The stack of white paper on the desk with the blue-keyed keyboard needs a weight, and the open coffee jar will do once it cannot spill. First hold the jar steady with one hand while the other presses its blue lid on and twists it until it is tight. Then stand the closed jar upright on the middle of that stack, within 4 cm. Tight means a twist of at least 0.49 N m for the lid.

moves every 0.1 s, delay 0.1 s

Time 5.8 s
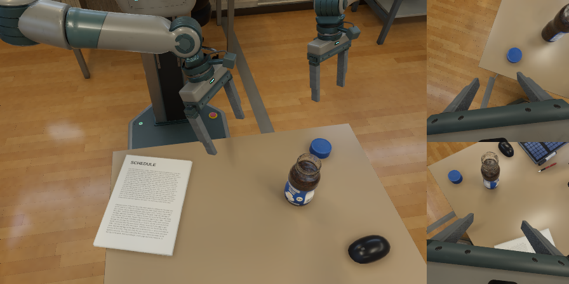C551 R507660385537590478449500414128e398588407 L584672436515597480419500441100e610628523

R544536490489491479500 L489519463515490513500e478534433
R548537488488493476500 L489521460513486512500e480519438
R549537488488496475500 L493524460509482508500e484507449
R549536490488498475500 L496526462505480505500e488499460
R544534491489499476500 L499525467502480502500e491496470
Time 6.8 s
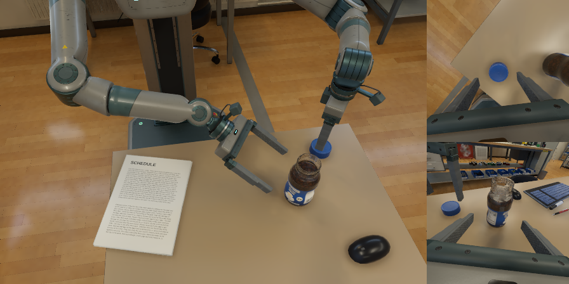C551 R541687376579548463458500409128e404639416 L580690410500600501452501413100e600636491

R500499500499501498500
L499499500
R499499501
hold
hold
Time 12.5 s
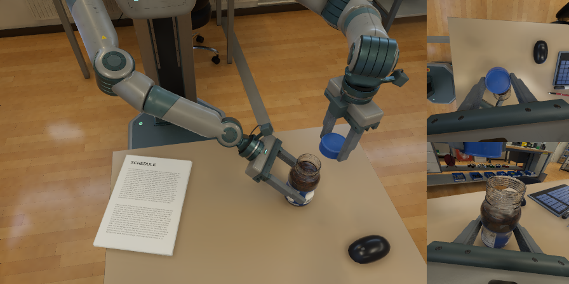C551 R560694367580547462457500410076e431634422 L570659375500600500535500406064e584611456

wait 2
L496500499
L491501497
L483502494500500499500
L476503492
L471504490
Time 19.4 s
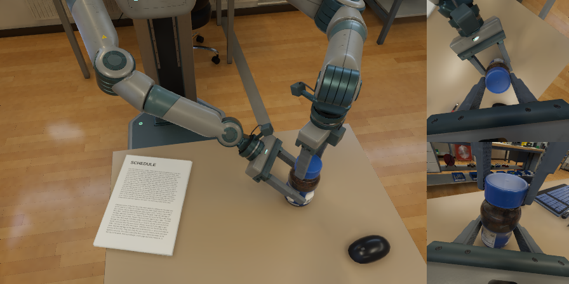C551 R560694366579548462456500410076e432634422 L556671369500600500581500559064e578611451

L499502502500529499500
L499502502500523499500
L499502502500517499500
L500502502500511499500
R498499504
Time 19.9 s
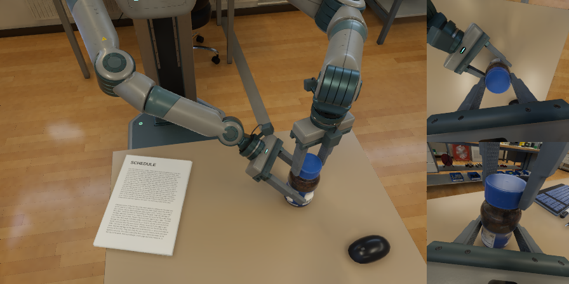C551 R560694366579547460455500411076e431636423 L555671368499600500592501538064e578611451

hold
hold
L499499501500500500500
hold
hold
hold
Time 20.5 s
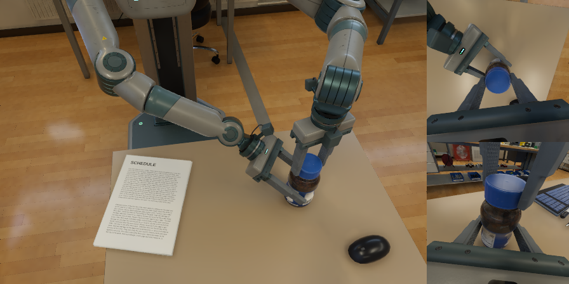C551 R560694366579547461456500410075e432635423 L555671368499600500592501539064e578611451

L499499501500501500526
hold
hold
hold
L499497502500501499500
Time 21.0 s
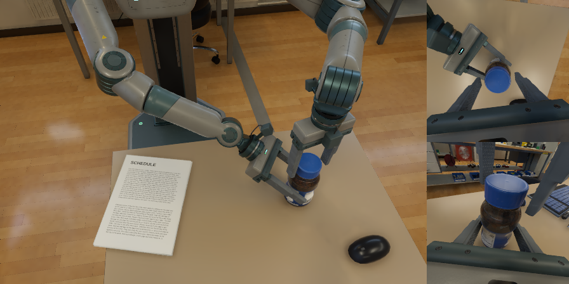C551 R560694366580547463457500409075e431634422 L556671368499600500593501538090e578611451

L499494502500502499500
L499488503500503499500
R498498502 L500477504
R497496502 L502466506
R495491502 L507457512
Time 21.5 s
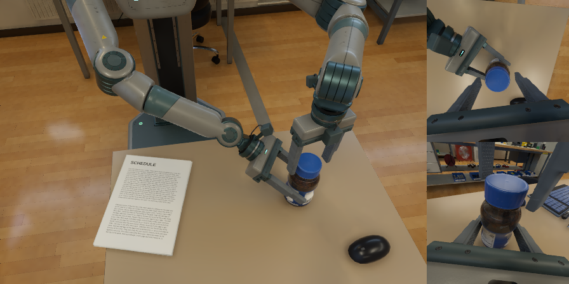C551 R560694367580547462457500410075e431634422 L556666369500600500594500535090e579608451

R490485502 L512455519
R481479502 L518456528
R470478502 L522460534e525476525
R458482500 L523466535e525476526
R448487500 L520473531
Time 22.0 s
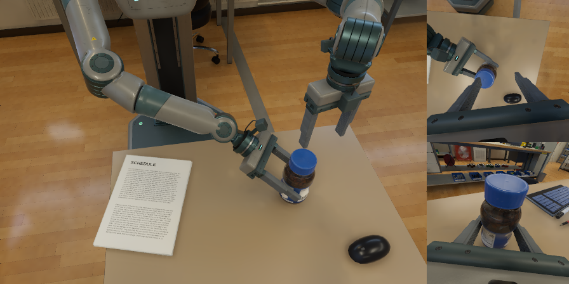C551 R553689367579548462457500410075e418633417 L563648379500600499594500535090e589599460

R441492499 L514482523
R437495499 L509488514
R435497498 L504493507
R435498499
R435497499
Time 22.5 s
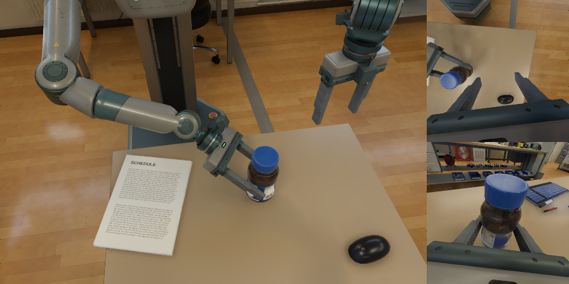C551 R527686366579548462457500410075e390634413 L569642386500600500594500535090e593596466

R435497499
R435497499 L499499502
R435497499
R434497499
R434497499500501500500
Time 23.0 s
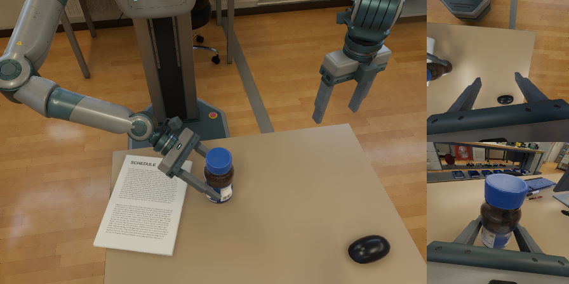C551 R495686365579548462457500410075e363631415 L569642387500600500594500535090e593596466

R435497499
R435497499
R436497498
R439499498
R445503499
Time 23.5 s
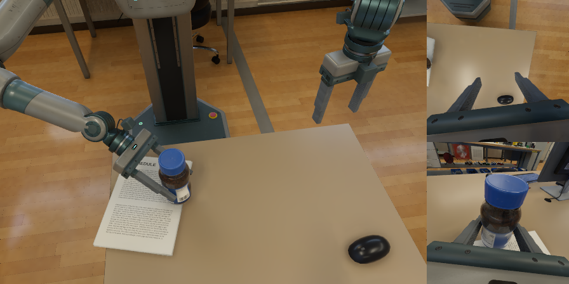C551 R470686364579548461456500410075e340624422 L569642387500600500594500535090e593596466

R453506499
R464510499
R475512500
R485511501
R491509501
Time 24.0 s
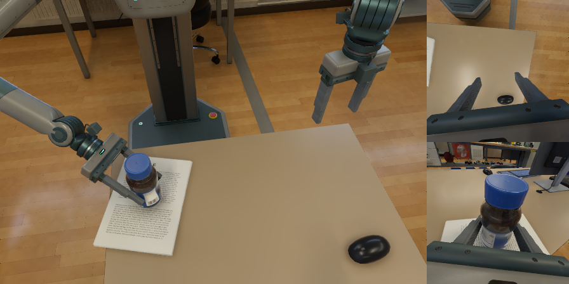C551 R453690364579548462456500410075e331622427 L569642387500600500594500535090e593596466

R495506501
hold
hold
hold
hold
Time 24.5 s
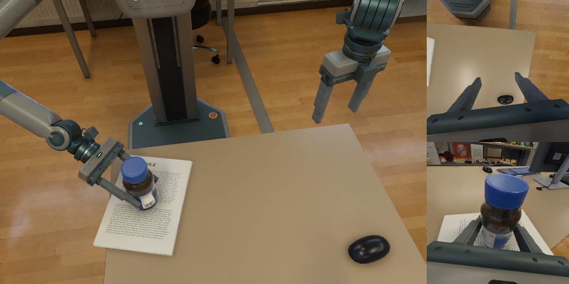C551 R451693364579547462456500410075e331623427 L569642387500600500594500535090e593596466

R499499501
R499501501
R500503501
R499498501
hold
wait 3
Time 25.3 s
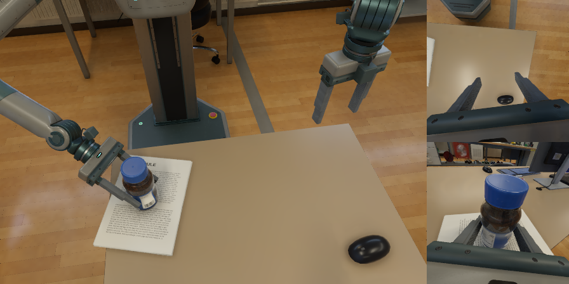C551 R451693364579547462456500410075e331623427 L569642387500600500594500535090e593596466

hold
R500499501500500500540
R500499501500500500540
R500499501500500500540
R500500501500500500517
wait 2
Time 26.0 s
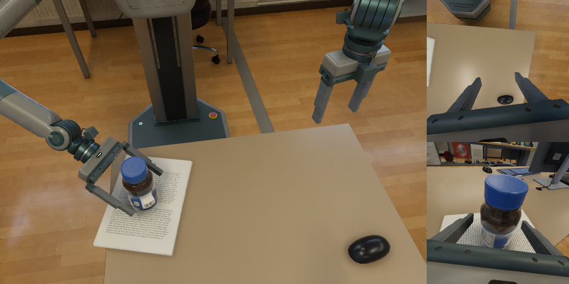C551 R451693363579547462456500410128e331623427 L569642387500600500594500535090e593596466

R499499502
R496497503
R491494505
R481488510
R470483515
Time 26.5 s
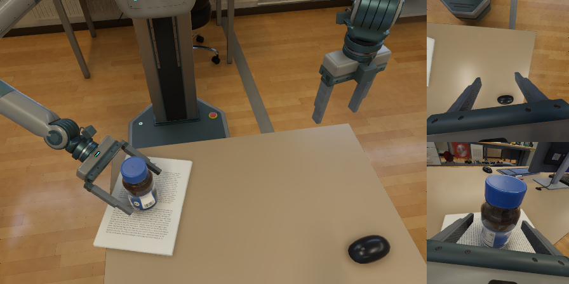C551 R448691365579547461456500410128e328621429 L569642387500600500594500535090e593596466

R459478520
R453474524
R454474524
R459476521
R470482516
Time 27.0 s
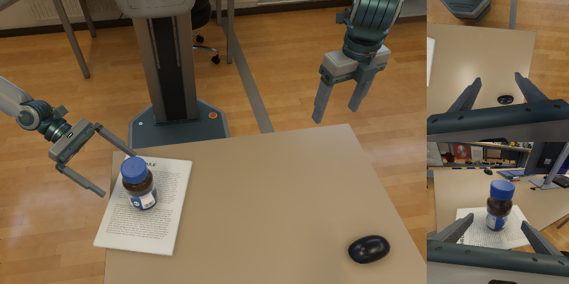C551 R429681374579547461456500410128e312609440 L569642387500600500594500535090e593596466

R480488511
R489494506
hold
R499499502
hold
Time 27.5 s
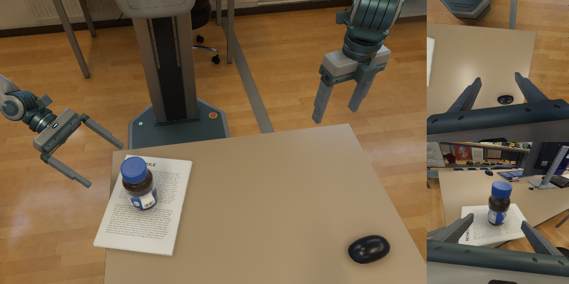C551 R424678377579547461456500410128e308604443 L569642387500600500594500535090e593596466

hold
hold
hold
hold
hold
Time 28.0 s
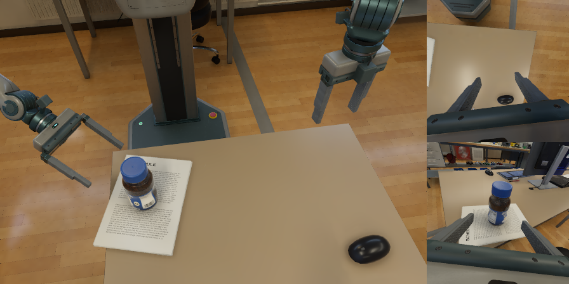C551 R424678377579547462456500410128e308603443 L569642387500600500594500535090e593596466

hold
hold
hold
hold
hold
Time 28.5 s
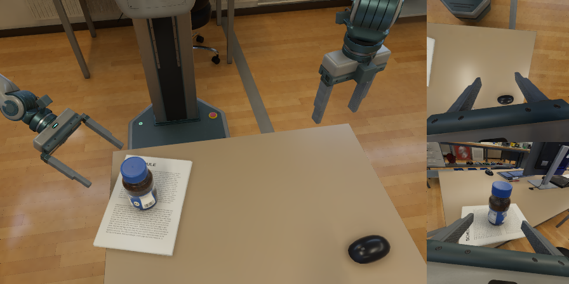C551 R424678377579547462456500410128e308603443 L569642387500600500594500535090e593596466

done
